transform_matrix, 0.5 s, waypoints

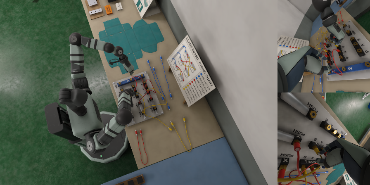R 420 92 892, 75 5 -66, -57 55 -61, 8, tips 12 22 104, 14 48 103, 5 37 62, -9 34 55. L 419 228 988, -1 0 -100, -45 89 0, 13, tips 12 -22 104, 13 -57 106, 6 -37 62, -8 -34 55. Base. Camera 317 -449 2408, 8 33 -94, 94 -33 -4
right matrix: -0.338 -0.571 0.749 0.420 -0.832 0.553 0.046 0.092 -0.440 -0.607 -0.661 0.892; gripper: 0.008; thumb: 0.012 0.022 0.104; index: 0.014 0.048 0.103; middle: 0.005 0.037 0.062; ring: -0.009 0.034 0.055
left matrix: -0.891 -0.454 -0.007 0.419 -0.454 0.891 0.000 0.228 0.006 0.003 -1.000 0.988; gripper: 0.013; thumb: 0.012 -0.022 0.104; index: 0.013 -0.057 0.106; middle: 0.006 -0.037 0.062; ring: -0.008 -0.034 0.055
base: 0.000 0.000 0.000

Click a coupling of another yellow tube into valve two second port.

right matrix: -0.342 -0.574 0.744 0.409 -0.837 0.546 0.037 0.062 -0.427 -0.610 -0.668 0.928; gripper: 0.023; thumb: 0.012 0.022 0.105; index: 0.012 0.071 0.106; middle: 0.006 0.037 0.062; ring: -0.008 0.034 0.055
left matrix: -0.891 -0.454 -0.008 0.421 -0.454 0.891 0.000 0.229 0.007 0.004 -1.000 0.987; index: 0.013 -0.058 0.105; middle: 0.005 -0.037 0.062
